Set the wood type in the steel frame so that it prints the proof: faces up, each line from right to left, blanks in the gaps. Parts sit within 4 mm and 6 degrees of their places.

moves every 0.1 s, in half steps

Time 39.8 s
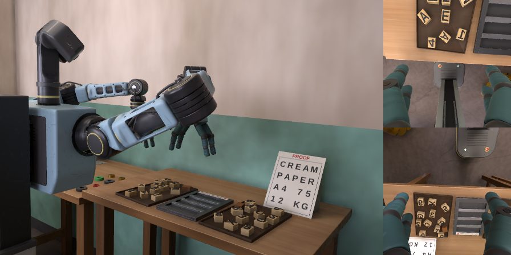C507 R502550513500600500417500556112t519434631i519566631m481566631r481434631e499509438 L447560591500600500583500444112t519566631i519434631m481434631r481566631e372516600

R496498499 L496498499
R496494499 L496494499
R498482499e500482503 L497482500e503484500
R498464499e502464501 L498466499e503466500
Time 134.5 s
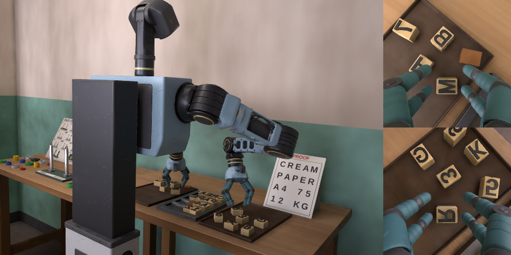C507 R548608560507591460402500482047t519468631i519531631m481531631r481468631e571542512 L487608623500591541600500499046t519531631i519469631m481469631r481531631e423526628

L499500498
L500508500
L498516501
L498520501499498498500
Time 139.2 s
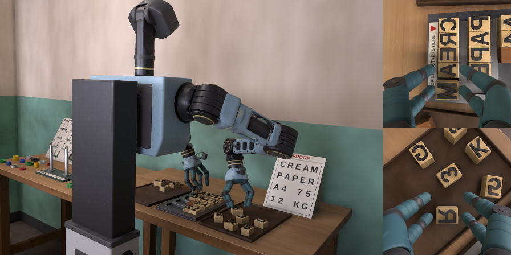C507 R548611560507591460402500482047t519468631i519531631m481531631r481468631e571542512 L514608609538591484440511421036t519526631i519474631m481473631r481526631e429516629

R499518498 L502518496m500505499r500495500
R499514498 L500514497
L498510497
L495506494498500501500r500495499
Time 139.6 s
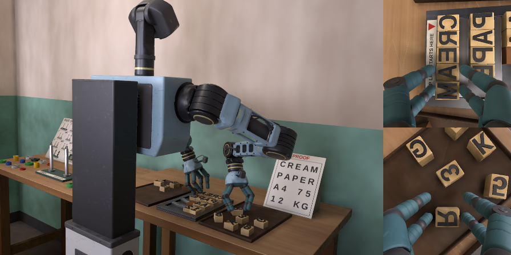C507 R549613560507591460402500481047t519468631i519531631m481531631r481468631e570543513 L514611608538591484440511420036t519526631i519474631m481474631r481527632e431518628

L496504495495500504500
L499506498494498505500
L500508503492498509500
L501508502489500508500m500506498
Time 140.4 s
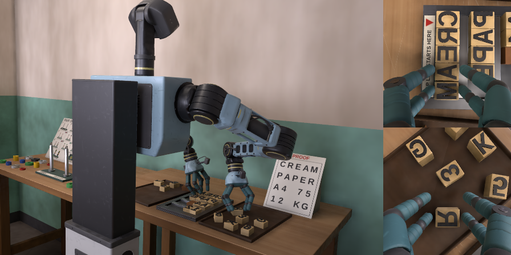C507 R549613560507591460402500481047t519468631i519531631m481531631r481468631e570543513 L514613609532592477441501420036t519526631i519474631m481473631r481526631e432521628

Rt500505500i500495500m500495500r500505500 L498500497t500506500i500494500m500501499r500502499
R499500498 Lm500500499r500503499
L496498495t500505500i500495500m500499499r500504499
Rt500503500i500494499m500494499r500506499 L496496495m500499500r500504500
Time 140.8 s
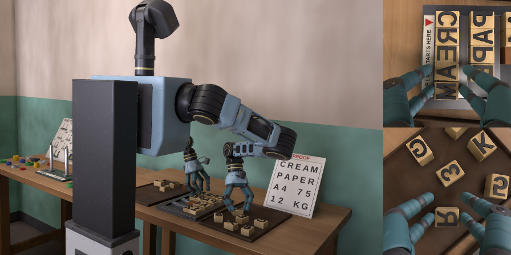C507 R549614560507591460402500481038t519473631i519527631m481527631r481472631e570543513 L514613609532592477441501420046t519531631i519469631m481471630r481528630e432521628

R497496500t500512497i500481495m500481495r500519495 L498492497m500499500r500504501
R497492500t500519494i500471489m500470488r500530489 L499488498
R499480498t500499501i500503501m500501500r500501500 L499478498m500499500
R499466498 L500468500m500498500e497482502
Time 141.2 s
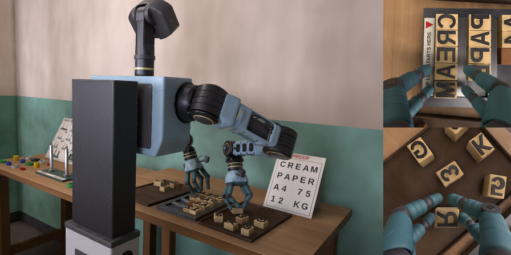C507 R549612560507591460402500481012t519483629i519511627m481526631r481474631e570542513 L514610608532592477441501420047t519532631i519469631m481470630r481532631e432520628

R499456498t500488504r500500501 L494470505500492500500m500498501e492476503
R497456500500498500500 L484482512500484500500
R494466505500482500500e505472516 L471488525500470500500
R484480512498458501500m500498500 L461490535500460500500
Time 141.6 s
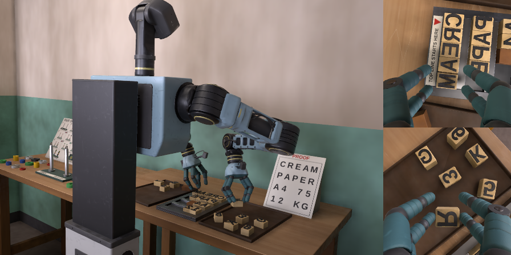C507 R548605561510592461403500475035t519474631i519525631m481527631r481473632e572539513 L511607612535592482451501413047t519532631i519469631m481468631r481532631e429515629

R472488526498424501500e495488524 L456490541499452498500e446492505
R462490539498396501500r500502499e481484552 L454492542499450498500e442500504
R455490547498380501500 L453496541500450500500e445500504
R453490551496376501500m500498500e486484538 L453496541500450500500e444508500
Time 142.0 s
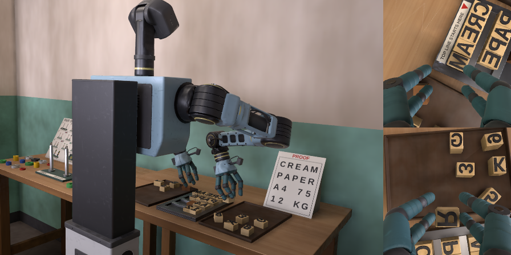C507 R542603568531591473437498422035t519474631i519526631m481527631r481473631e569536521 L503606620540592493480501402047t519532631i519469631m481468631r481532631e418514629

R452494549497374502500r500502499e479476546 L453496541500450500500e442516499
R449496549496374501500m500497500 L454498542500450500500e441516495
R447498550497374500500 L454498542500450500500
R443498551497374500500r500503500 L453500541500450500500
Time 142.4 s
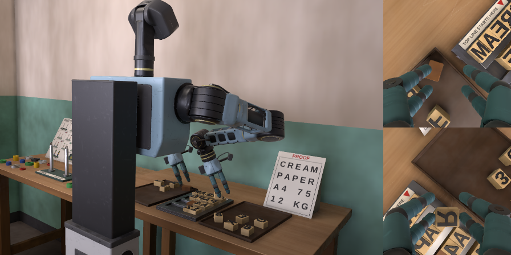C507 R533603578541591501511496401035t519474631i519526631m481527631r481473631e566532529 L494605628540591505512500401047t519532631i519469631m481468631r481532631e408516629

R442498549497374500500m500497500 L453498541500450500500
R441500548497374500500 L453500541500450500500
R439500546497374500500 L453500541501450502500
R437500546499374498500m500496499e500466507 L452500539501450502500
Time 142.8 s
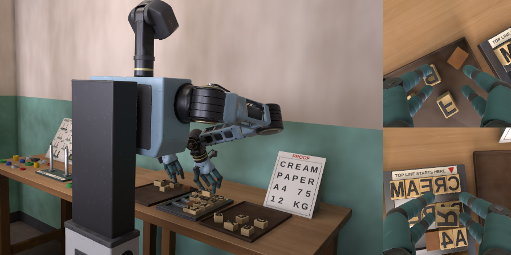C507 R522603588530591528579493439035t519474631i519526631m481527632r481473631e565527532 L486606636536592517542500409047t519532631i519469631m481468631r481532631e400517627

R436500541499374498500e502472503 L452502539500450500500
R435502540499374498500e504478499 L452502539502450499500
R435504537499374498500r500504499e503480500 L452504539502450499500
R437504536502374499500e494468512 L452504539501452502500
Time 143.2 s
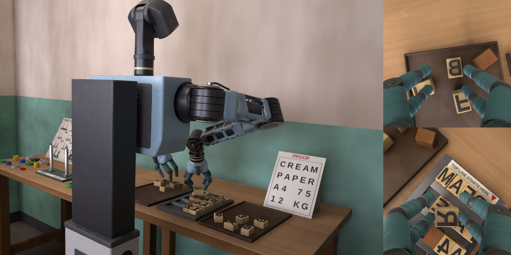C507 R509604596503591540599490513035t519474631i519526631m481526631r481473631e564522533 L477606644530591528568500427047t519532631i519469631m481468631r481532631e394518625

R439506532503376500500e486464521 L452508539500452500500
R442508529503384500500m500496499e479470526 L455508537500454500500
R453506523501406502500 L462506529502462499500
R468504517501432502500r500504499 L472504519501472502500
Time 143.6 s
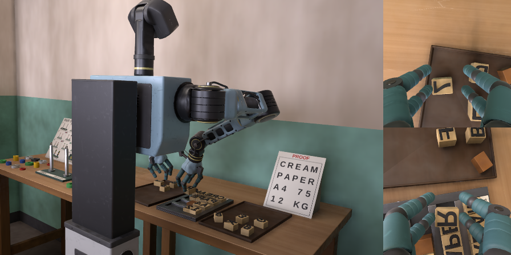C507 R499605601478591534568490572035t519474631i519526631m481526631r481473631e561516538 L469608651522591534585499447047t519532631i519469631m481468631r481532631e391519624

R483500508501462502500m500496498 L484502509
hold
hold
Rm500496499
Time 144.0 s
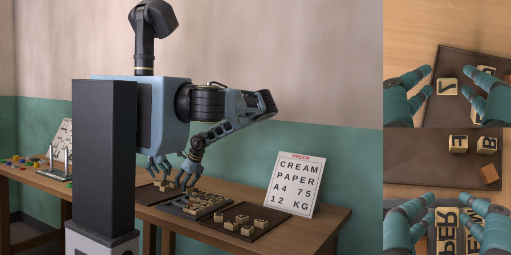C507 R497605602474591532560489579035t519474631i519526631m481526630r481473631e560516539 L467608652520591535587500451047t519532631i519469631m481468631r481532631e391519624

Rr500505499
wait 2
R502500496m500496500 L502498496
R504500495 L504498495
hold
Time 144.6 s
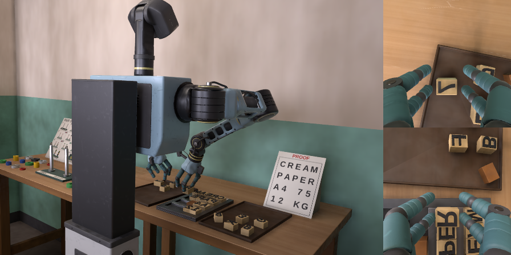C507 R497605602473591532560490579035t519474631i519526631m481527631r481474631e560516539 L468608652520591535587500451047t519532631i519469631m481468631r481532631e391519624

Rm500495500
hold
hold
R504510495501500502500m500495499r500505499 L499506498
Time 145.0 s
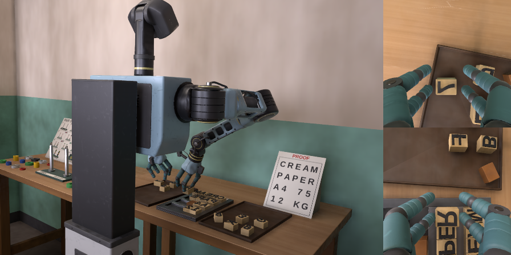C507 R498606602473591532560490579035t519474631i519526631m481526632r481474631e560516539 L468608652520591535587500451047t519532631i519469631m481468631r481532631e391519624

R506520495 L497514500502498499500
R508524494 L499520498
R505520494 L499520498
R504516495 L500516497
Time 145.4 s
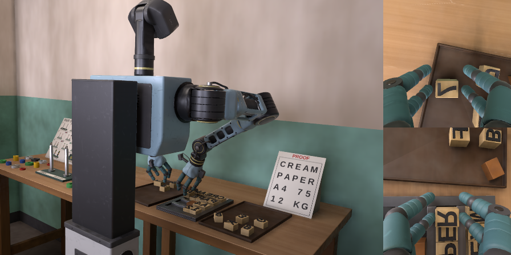C507 R499610601473591532560490579035t519474631i519526631m481526632r481474631e560518538 L468612652520591536587500452047t519532631i519469631m481468631r481532631e392521624

R502514496 L500512497
R500510493m500495498
R497506492498500501500r500506499
R498506494498500504500 L500500497
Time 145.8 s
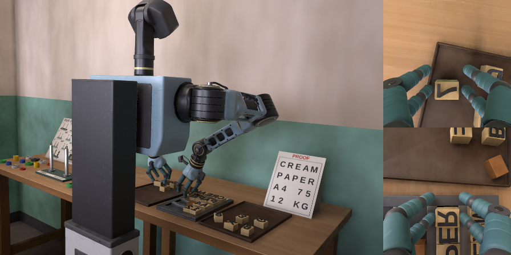C507 R499612601472591532560490579035t519474631i519526631m481527631r481474631e560520538 L468613652520591536588500452047t519532631i519469631m481468631r481532631e393521624

R500506497495500506500
R503508500490500507500m500493499
R504506502490500507500r500504499
R503504500494500505500
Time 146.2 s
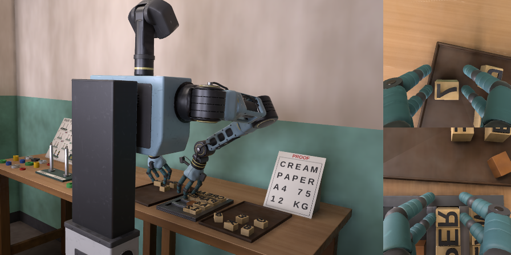C507 R499613601469591527560497580035t519474631i519526631m481527631r481475631e560521538 L468613652520591536587500452047t519532631i519469631m481468631r481532631e393521624

R502502499497500502500r500504499
Rm500493499r500504499
hold
Rm500492499
Rt500494500i500506500m500498499r500498500 Lt500495500i500505500m500505500r500495500
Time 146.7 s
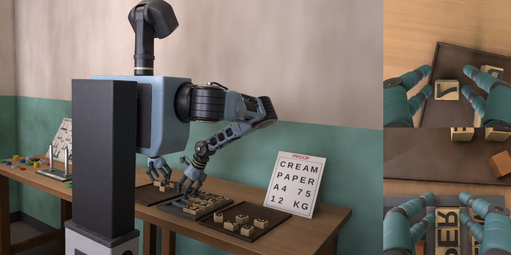C507 R499613601468591526560498580035t519474631i519526631m481527631r481474631e560522538 L468613652520591536587500452047t519532631i519469631m481468631r481532631e393521624

R499500496m500499499r500497500
R499498496m500500499r500496500 L499500498t500495500m500505500r500495500
R498498494m500500499r500495500 Lt500492498i500512497m500513497r500488497
R499496496m500500499 Lt500499500i500501500m500502500r500498500
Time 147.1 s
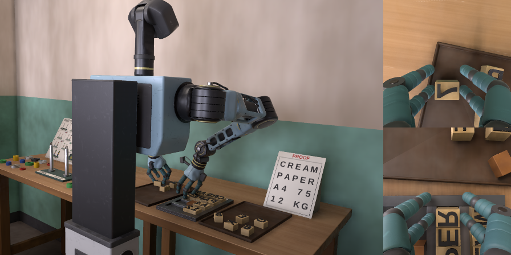C507 R499613601468591526560498580046t519469631i519531631m481528631r481471631e560522538 L467614652520591536587500452035t519526631i519474631m481474631r481527631e393521624

R499494496m500501500 L500496497
R499490496 L500490497
R500478497m500501500 L500476497
R502468496m500502500 L500464497m500501499r500498500
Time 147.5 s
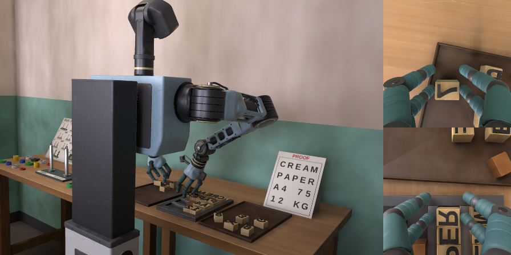C507 R499611601468591526560498580046t519468631i519531631m481529631r481469631e560520538 L467612652520591536587500451035t519526631i519474631m481473632r481527631e392521624

R506470485500494500500 L500456497
R513478468500488500500m500502501 L502454493500502500500r500497500
R525486443500482500500e533480465 L510464477500514500500m500502499
R536488425498476501500 L525476453501532502500e501488502
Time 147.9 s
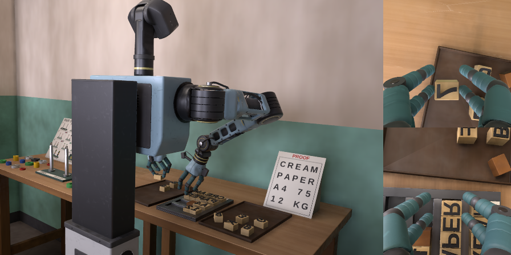C507 R501607596467591525555498583047t519468631i519531631m481532631r481469631e564517534 L468605651521591535586500449036t519526631i519474631m481473631r481527632e389519623

R540492414498470501500 L544486419502556503500r500497499
R542494410498468501500 L559488390504578505500m500503500
R541498409498468501500 L568490371504590505500
R542498410497468500500 L567494364504594502500
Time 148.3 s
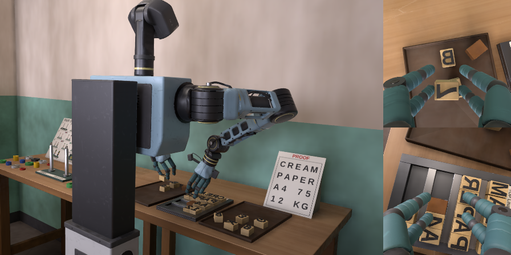C507 R508606581462591518539498592047t519468631i519531631m481532631r481469631e572515523 L478602634532591526558503418036t519526631i519474631m481473631r481526631e392518624

R542500410497468500500 L566498362504594502500e556494520
R542502410497468500500 L563500362504594502500m500504500e570492522
R542504410497470500500e527510419 L562500363506596501500e586492520
R544508409497470500500e523526407 L562504363504596499500e595496519
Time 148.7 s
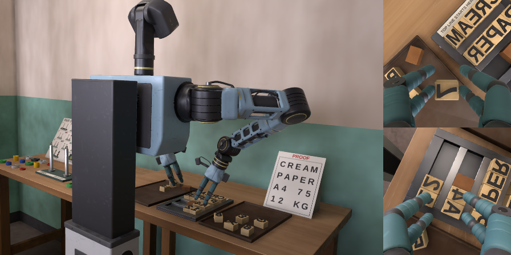C507 R516606565460591510521499598047t519468631i519531631m481532631r481469631e578514509 L489602609540591508502507400036t519526631i519474631m481473631r481526631e404517628

R542510410499470498500e519530405 L558508365504594499500e607492512
R540512414499470498500e510524417 L553510372503588498500m500504499
R532512430499474498500e504516436 L541510396502572499500
R523510450497482500500e503514450 L529510425500552497500
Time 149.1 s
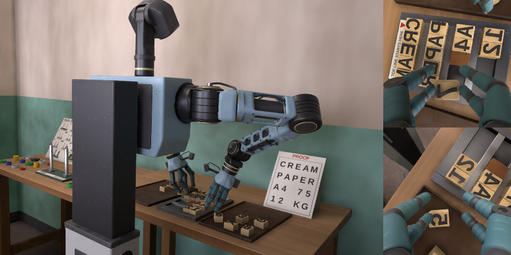C507 R524608550459591502503499600047t519468631i519531631m481532631r481469631e581518493 L499604586540591488450510414036t519526631i519474631m481474631r481527631e422516629

R509506473e499514473 L514506459499530498500m500504499r500496499
hold
L499500496
R499500498
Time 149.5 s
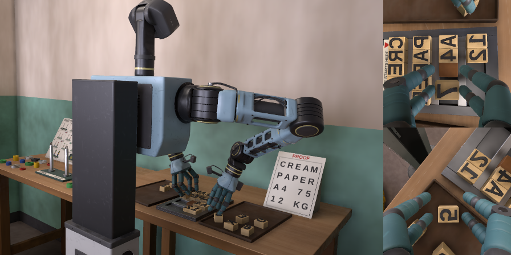C507 R525609546459591500499500600047t519468631i519531631m481532631r481469631e581520489 L501605581538591483440510421036t519526631i519474631m481474631r481527631e428515629

hold
hold
hold
R497498500 L497500500
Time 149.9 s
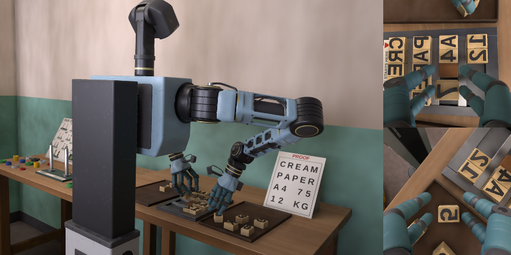C507 R525609546459591500499500600047t519468631i519531631m481532631r481469631e581520489 L501605581538591483440510421036t519526631i519474631m481474631r481527631e428515629

R496498501 Lr500495499
hold
R497500500
Lm500505499
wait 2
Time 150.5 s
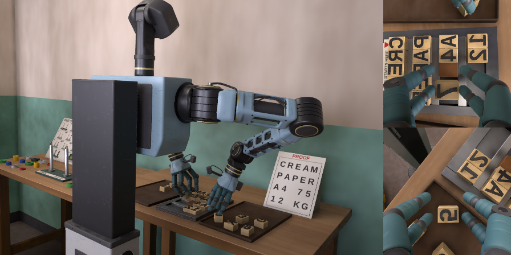C507 R525609546459591500499500600047t519468631i519531631m481532631r481469631e581520489 L501605581538591482440510421036t519526631i519474631m481474631r481527631e428515629

R498506501500498500500 L499516498502498499500
R498514501 L500532497500496497500m500505498
R497520502 L500536497
R498520501 L500528497
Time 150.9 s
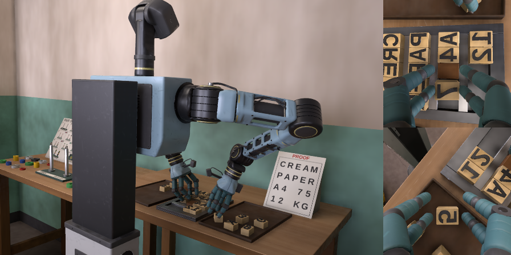C507 R525611547459591499498500600047t519468631i519531631m481532631r481469631e581521491 L502610581539590483441511420036t519526631i519474631m481474631r481527631e428519629

R498516501 L496516495r500494499
R499512498 L495508494498500501500m500505499
L496504495497500502500
L499506498494500505500
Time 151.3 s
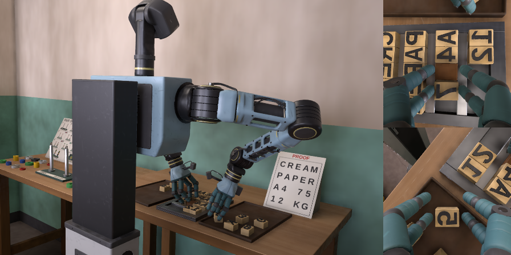C507 R525613547459591499498500600047t519468631i519531631m481532631r481469631e580522492 L502612580539590482441509420036t519526631i519474631m481473631r481525631e429521628

L501508502492500506500
L503508500490500507500e512496499
R497500500 L503504500492500506500m500507499r500496500e509500498
Le506504498
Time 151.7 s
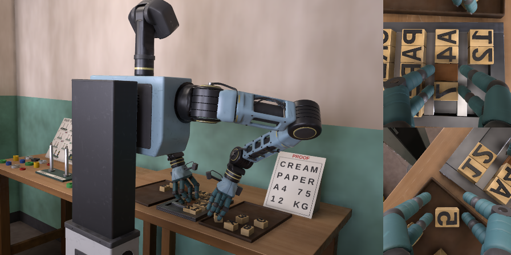C507 R525613547459591499498500600047t519468631i519531631m481532631r481469631e580522492 L502613580535591477441502420036t519526631i519474631m481472631r481525631e430520628

Lr500497500
Lm500508499
hold
Rt500504500i500497500m500496500r500503501 Lt500504500i500496500m500504500r500501500
Rt500505500i500495500m500495500r500504501 Lt500506500i500495500m500502500r500504500
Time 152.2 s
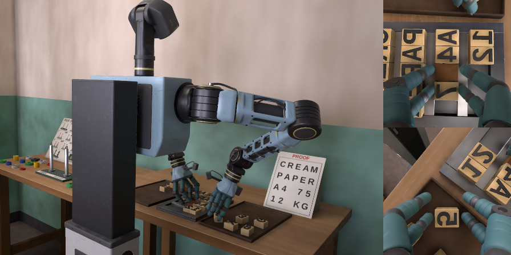C507 R525614547459591499498500600044t519470631i519531631m481531631r481470631e580523492 L502613581534591477441502420039t519528631i519473631m481473631r481526631e431520628

R499500498t500505500m500495500r500505500 Lt500505500i500495500m500501500r500505500
Rt500506499i500491498m500490498r500509498 L498500497m500500499r500506500
Rt500501500i500498500m500498500r500502500 L496498495r500506501
R499498498 L496496495m500499499r500506501
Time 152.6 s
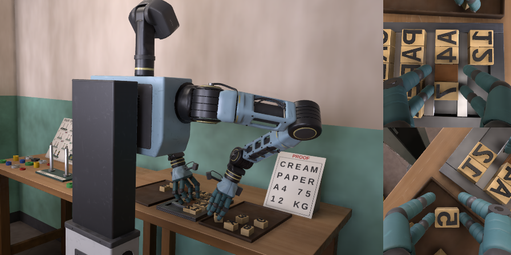C507 R525614547459591499498500600033t519475631i519524630m481527631r481473631e580523492 L502613580534591477441502420046t519531631i519469631m481471631r481530631e431520628

R499494498 L498492497m500499500r500505501
R499482498 L499480498m500499500r500502500
R497468500m500498499r500502500 L498468501m500499500r500499500
R497458500 L499470506500484500500m500498500
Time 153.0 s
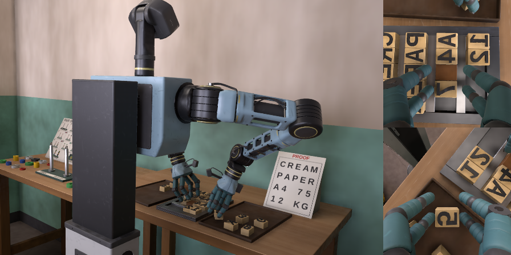C507 R525610547459591499498500600035t519474631i519526631m481527631r481473631e581521490 L502609580535591477441502419046t519531631i519469631m481470631r481533631e430518628

R496454498 L499480516500464500500
R495464504502502499500r500503499 L500490530500430500500
R489480508502504499500m500498500 L503492543499400498500
R482490519500508500500 L501492552500380497500
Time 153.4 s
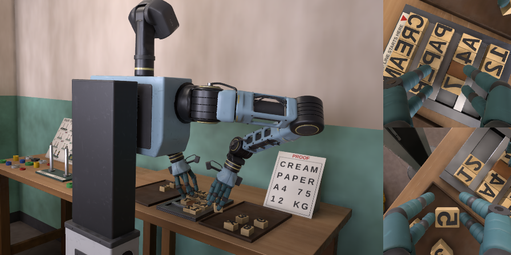C507 R524604548460592501500499600036t519474631i519526631m481527631r481473631e581519489 L503607586541591494483501401046t519531631i519469631m481469631r481532631e424523629

R475492527500512500500m500497500 L500492556500372497500
R470492530503514500500e498496534 L497494555500372497500e513550488
R469492531503516500500 L494496555500370497500e529544485
R469494531503516500500 L493496553503370498500
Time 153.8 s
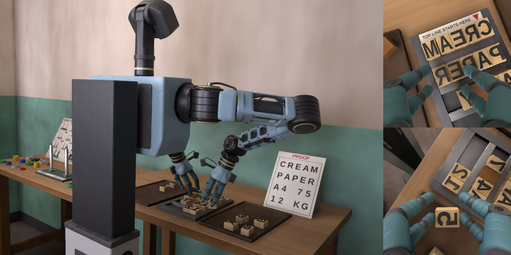C507 R519603554460591505509499600036t519474631i519526631m481527631r481473631e581519494 L502606597533591525559501419046t519531631i519469631m481469631r481532631e424532627

R470496530503516500500r500503500 L490496550503370498500
R470496533504514499500m500496499 L489498548503372500500
R470496533504514499500 L487500545502372499500
R470496533503516500500 L487500542503372500500
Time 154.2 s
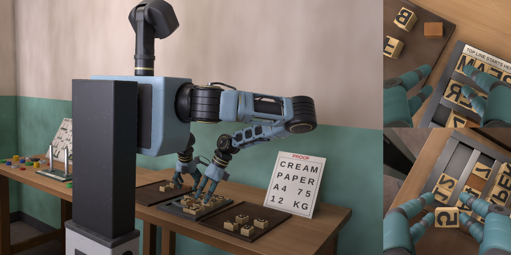C507 R514603560461592510518497598036t519474631i519526631m481526631r481473631e580519501 L500606607505590542599500487047t519531631i519469631m481469631r481532631e432540623

R469498531503516500500r500504499 L486500541503372500500e551516479
R469498531503516500500 L486500538501372502500e551500484
R469500531504514499500 L488500537501372502500e548482491
R470500533504516499500 L490500533501372502500e542480493
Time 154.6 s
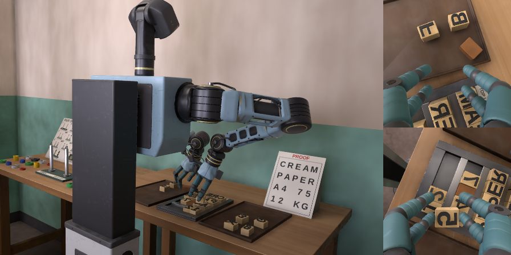C507 R509603566462591515527495596036t519474631i519526631m481526631r481473631e578521507 L497606614472590533578501562047t519531631i519469631m481469631r481532631e440541620

R470500533504516499500r500504499 L491500532503374500500e536476495
R469498531503516500500m500496499 L494498532503374500500e528488494
R469498531503514500500 L495498534503372500500
R469500531502514499500 L497502532500372500500
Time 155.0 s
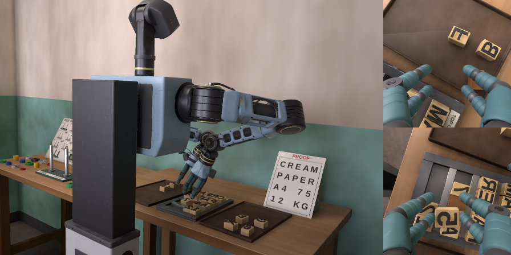C507 R503603572464591520537494593036t519474631i519526631m481526631r481473631e576523514 L496606620456590504509500600047t519531631i519469631m481469631r481532631e445539619

R469500531503516498500r500505499 L497504532500374500500
R469500531503516498500 L500506533500374500500
R469502531504516499500 L501506532501374502500
R470502530503514500500 L503506533501376502500
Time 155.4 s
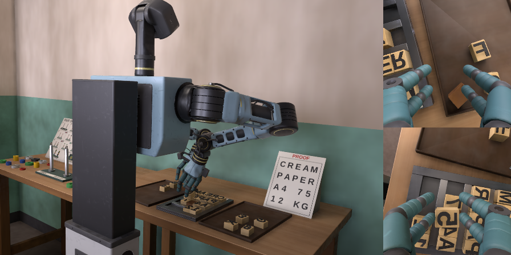C507 R498603579467591525546492589036t519474631i519526631m481526631r481474631e573525520 L497607625466589470435500576047t519531631i519469631m481469631r481532631e444541618

R471502532503514500500 L505508534501380502500
R471504532503516498500 L505506529500400500500
R470506530503516498500m500495499 L504506522500424500500
R470506530503516498500 L501502512500456500500
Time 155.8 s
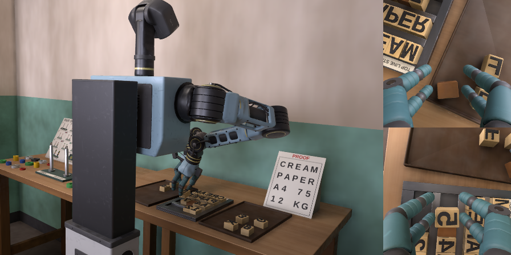C507 R493604585471591529554491584036t519474631i519526631m481526631r481474631e568528526 L498608630488589456404500526047t519531631i519469631m481469631r481532631e438543620

R472506529503514500500
R478506524503512500500
R483506518503508500500
hold
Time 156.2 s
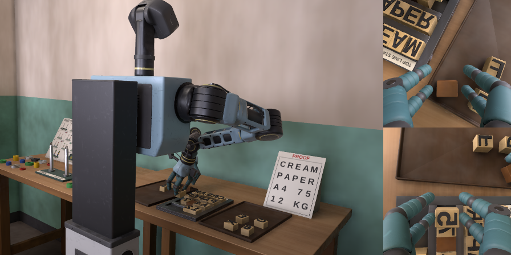C507 R489605589473591532559490580036t519474631i519526631m481526631r481474631e564531531 L498608630490589456402500522047t519531631i519469631m481469631r481532631e437543620

R494500502502502499500r500506499
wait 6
Rm500494499
hold
hold
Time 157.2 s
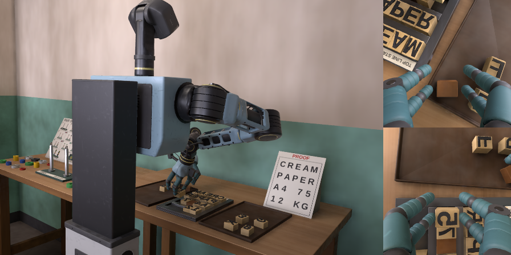C507 R489605590474591532560489579036t519474631i519526631m481526631r481474631e564531532 L498608630490589456403500522047t519531631i519469631m481469631r481532631e437543620

R503510498 L499506498
R505520496 L500514500
R506524495498498501500r500506498 L500520500
R505522494 L499520498
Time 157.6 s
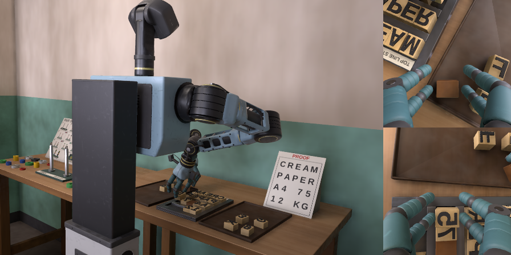C507 R490609589473591532559490580036t519474631i519526631m481526631r481474631e563533531 L499611631490589456403500522047t519531631i519469631m481469631r481532631e438544619

R504520495 L499518498
R499516496 L498514497
R496510495
R495506494500500503500
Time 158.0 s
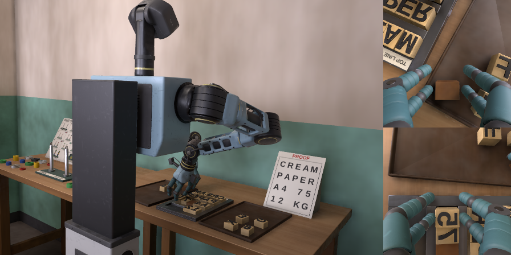C507 R490612589473591531559490580036t519474631i519526631m481527631r481474631e563534531 L498614631490589456403500522047t519531631i519469631m481469631r481532631e439545618

R499504496498500504500r500506499
R500506497494500505500m500493499
R502506499492500506500r500505500
R501506502490500507500
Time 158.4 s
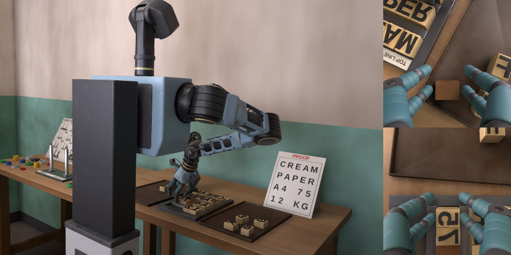C507 R490613589470591528559495580036t519474631i519526631m481527631r481475631e563534531 L498614631490589456403500522047t519531631i519469631m481469631r481532631e439545618

R501504502492500506500m500492499r500504500
hold
Rm500492499
hold
Rm500491498r500504499
